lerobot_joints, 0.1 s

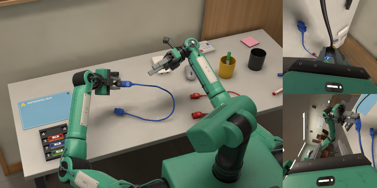R joints 63 4 -16 54 -75 100 -6, 712 -15 271, -33 94 -11, 50 7 -86, 56. L joints 58 23 -31 73 -101 75 -99, 785 126 167, 33 -74 -58, 68 -24 70, 27. Torso joints 561. Base. Camera -504 445 1349, 69 -23 -68, -31 -95 1
{"right_j1.pos": 63.4, "right_j2.pos": 3.8, "right_j3.pos": -15.6, "right_j4.pos": 53.5, "right_j5.pos": -75.2, "right_j6.pos": 99.9, "right_j7.pos": -5.9, "right_grip.pos": 51, "left_j1.pos": 57.9, "left_j2.pos": 22.9, "left_j3.pos": -30.8, "left_j4.pos": 73.2, "left_j5.pos": -101.1, "left_j6.pos": 74.7, "left_j7.pos": -98.6, "left_grip.pos": 25, "t1.pos": 560.9, "forward.pos": 0.0, "left.pos": 0.0, "turn_left.pos": 0.0}

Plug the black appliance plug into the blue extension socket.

{"right_j1.pos": 63.5, "right_j2.pos": 3.9, "right_j3.pos": -15.7, "right_j4.pos": 53.5, "right_j5.pos": -75.3, "right_j6.pos": 99.9, "right_j7.pos": -6.2, "right_grip.pos": 51, "left_j1.pos": 59.3, "left_j2.pos": 21.7, "left_j3.pos": -33.0, "left_j4.pos": 70.5, "left_j5.pos": -103.3, "left_j6.pos": 76.0, "left_j7.pos": -90.4, "left_grip.pos": 0, "t1.pos": 561.0, "forward.pos": 0.0, "left.pos": 0.1, "turn_left.pos": 0.0}
